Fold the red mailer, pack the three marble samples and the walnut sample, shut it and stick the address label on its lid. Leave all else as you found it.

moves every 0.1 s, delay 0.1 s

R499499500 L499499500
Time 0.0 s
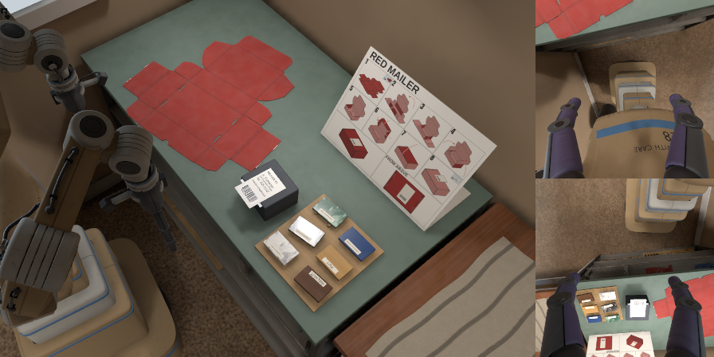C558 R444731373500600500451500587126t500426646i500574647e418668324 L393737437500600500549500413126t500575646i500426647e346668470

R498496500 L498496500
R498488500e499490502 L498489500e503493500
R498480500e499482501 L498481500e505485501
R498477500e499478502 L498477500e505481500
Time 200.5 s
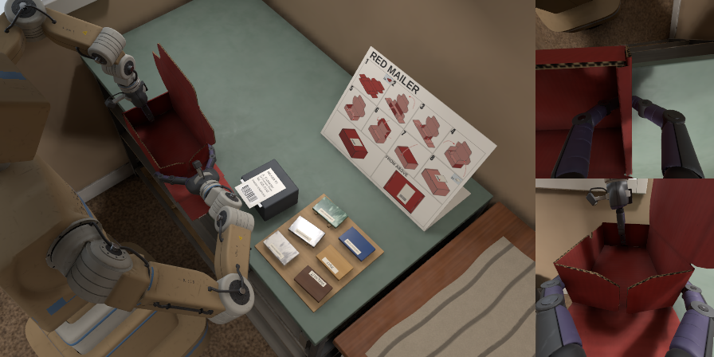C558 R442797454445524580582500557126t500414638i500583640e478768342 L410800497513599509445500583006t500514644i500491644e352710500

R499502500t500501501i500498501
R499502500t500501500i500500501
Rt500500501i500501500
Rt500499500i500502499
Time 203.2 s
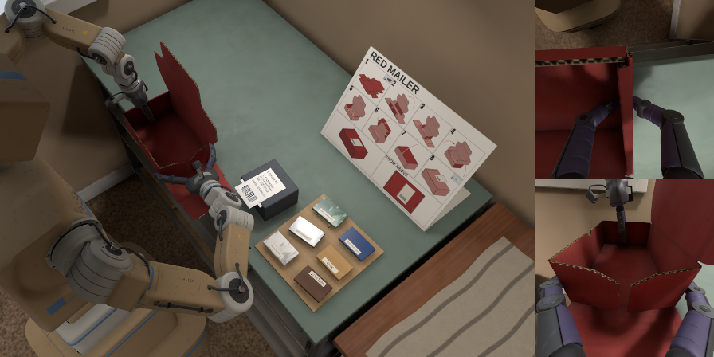C558 R441798454445524580582500557126t500411637i500589637e478769343 L410800497513599509444500583002t500513644i500494643e352710500

hold
Li500536474
hold
Ri500499500
Ri500501500
Rt500498498i500502498
Rt500495496i500505496
Rt500491493i500509494
Rt500494495i500507495
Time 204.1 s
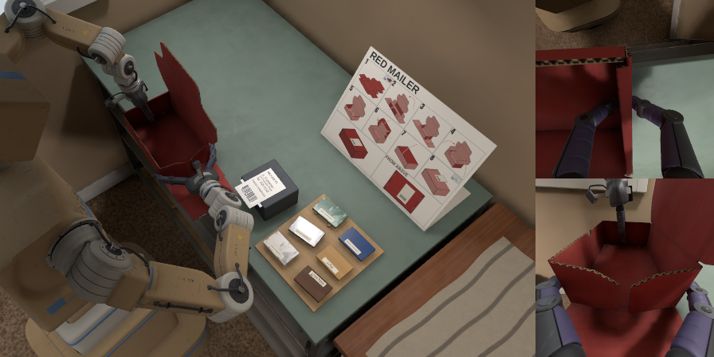C558 R441798454445524580582500557126t500408634i500592635e478769343 L410800497513599509444500583002t500512644i500494644e352710500

hold
Rt500499499i500501499
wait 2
R503498493
R509496482500501500500i500501499
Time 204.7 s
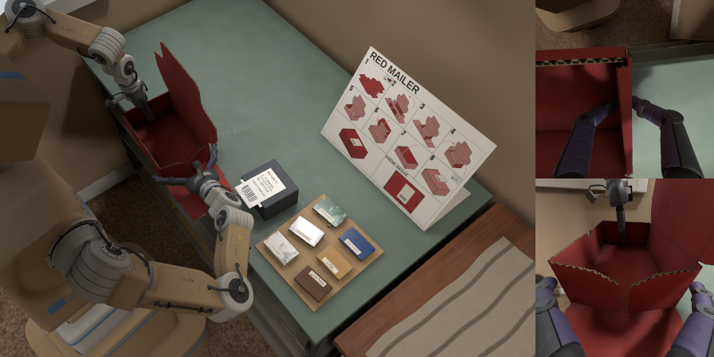C558 R441798454445524580582500557126t500403630i500596632e478769343 L410800497513599509444500583002t500512644i500494644e352710500

R514493473
R518489469
R515489475
R506494488
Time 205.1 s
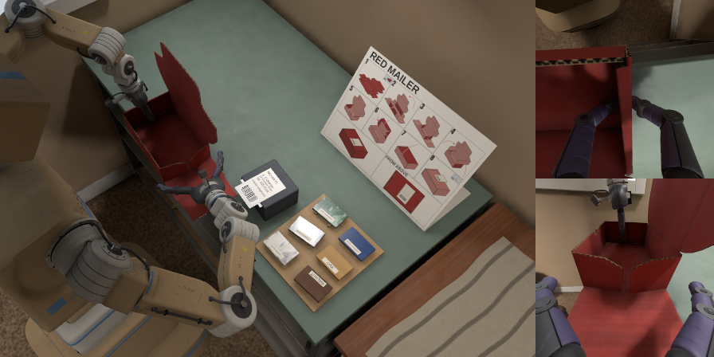C558 R447795444446525580583500556126t500403630i500596632e480766332 L410800497513599509444500583002t500512644i500493644e352710500

R501497498
hold
hold
Rt500505506i500489509
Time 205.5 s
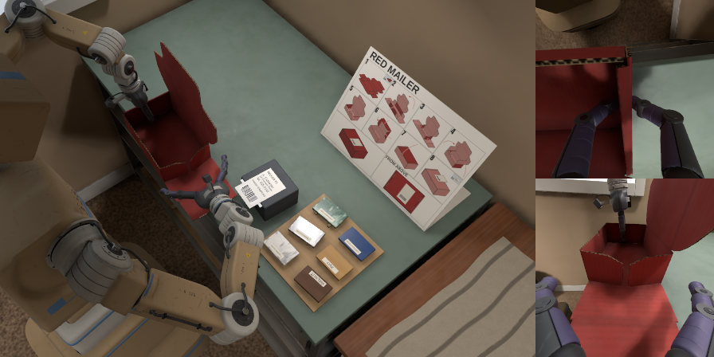C558 R449794441446525580583500556126t500403630i500596632e481764329 L410800497513599509444500583002t500512644i500493644e352710500

Rt500518514i500475514
Rt500518512i500465514
Rt500516510i500462512
Rt500516508i500468505
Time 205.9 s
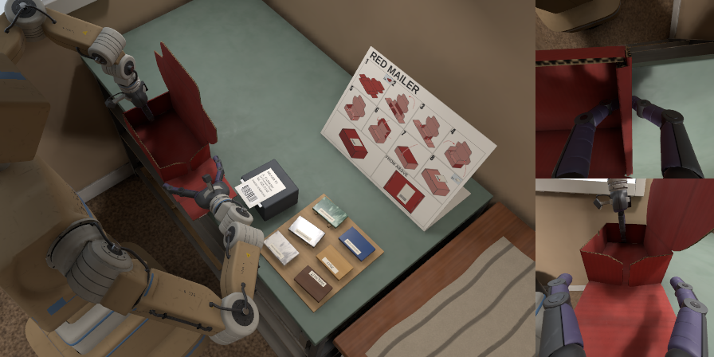C558 R449794441446524580583500556126t500419642i500569646e481764329 L410800497513599509444500583002t500512644i500493644e352710500

Rt500514506i500473500
Rt500509503i500480497
Rt500506502
Rt500508501
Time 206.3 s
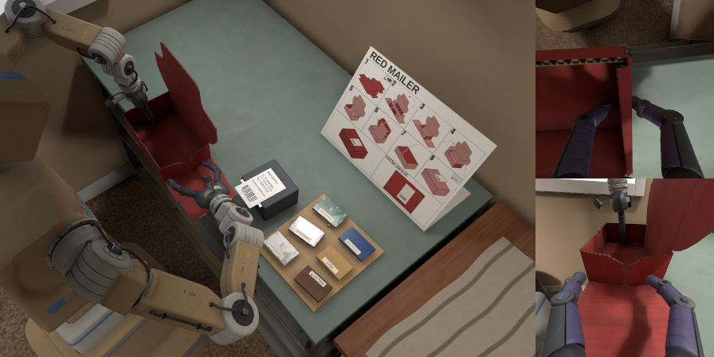C558 R449794441446524580583500556088t500434649i500538647e481764329 L410800497513599509444500583002t500512644i500493644e352710500

Rt500510501
Rt500510501
Rt500511500
R499494499499501499500t500501496i500501500
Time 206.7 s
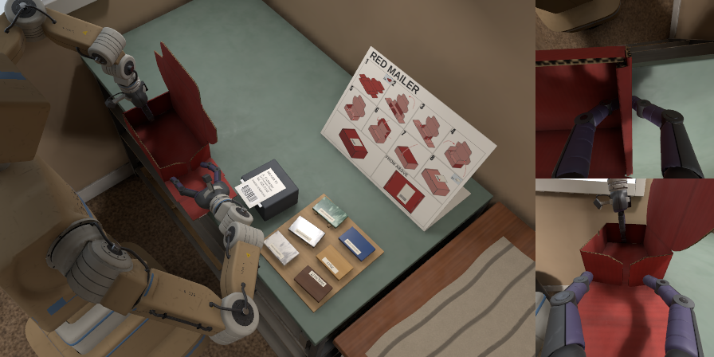C558 R449794441446524580583500556074t500444650i500535647e481764329 L410800497513599509444500583002t500512644i500493644e352710500

R499473499493500496500t500508496
R497453502488500492500t500510497 Lt500473484i500535475
R486458514489500492500t500513499e517475529
R474474529493500495500t500506500e508488546
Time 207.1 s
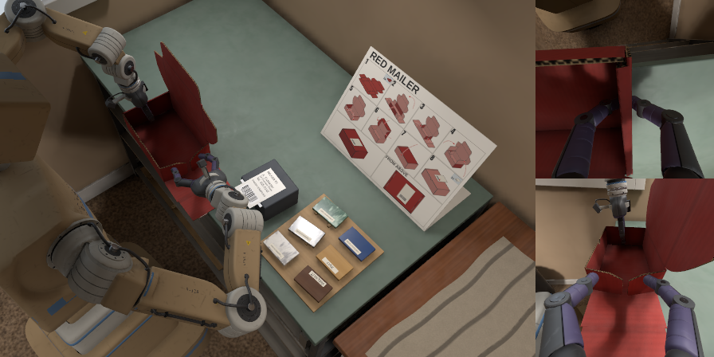C558 R447780444449539577583500555062t500457647i500536647e487756335 L410800497513599509444500583002t500512644i500493644e352710500

R467488540495500497500t500506499i500488498
R463495545497500498500i500501500
R463500545498500498500t500509498i500489498
R463504546t500501500i500506501
